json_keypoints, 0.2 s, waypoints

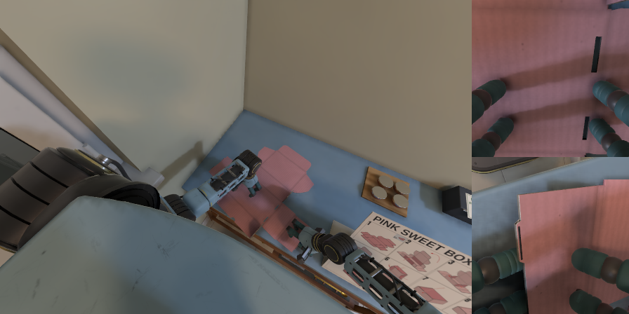R 322 -116 3, 10 38 -92, 24 89 39, 28, tips 19 -22 109, 19 22 109, -19 22 109, -19 -22 109. L 407 151 15, 0 0 -100, 26 97 0, 70, tips 18 42 129, 19 -44 129, -19 -41 129, -19 43 129. Base. Head 30 58. Camera 109 33 776, 46 27 -85, 50 -87 0
{"right": {"points": [309.9, -161.6, 113.5, 316.6, -138.0, -6.4, 328.3, -95.0, 12.5], "thumb": [18.9, -22.4, 109.1], "index": [18.6, 22.2, 108.8], "middle": [-18.6, 22.3, 108.5], "ring": [-18.6, -22.1, 109.2]}, "left": {"points": [407.1, 151.1, 134.9, 418.9, 194.8, 15.0, 395.9, 108.0, 14.7], "thumb": [18.4, 42.1, 129.1], "index": [18.6, -43.9, 128.7], "middle": [-18.6, -40.8, 128.7], "ring": [-18.6, 43.2, 128.8]}, "base": [0.0, 0.0, 0.000], "head": [0.525, 1.014]}

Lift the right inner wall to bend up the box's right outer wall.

{"right": {"points": [311.9, -157.8, 127.7, 319.4, -131.1, 8.5, 331.1, -88.4, 28.7], "thumb": [19.0, -21.9, 109.4], "index": [18.6, 22.1, 109.2], "middle": [-18.6, 22.5, 108.7], "ring": [-18.6, -22.3, 108.7]}, "left": {"points": [406.2, 150.8, 126.6, 418.0, 194.3, 6.7, 394.7, 107.7, 6.5], "thumb": [18.3, 42.4, 129.7], "index": [18.6, -43.6, 129.0], "middle": [-18.6, -49.3, 129.2], "ring": [-18.6, 42.9, 129.0]}, "base": [0.0, 0.1, 0.000]}
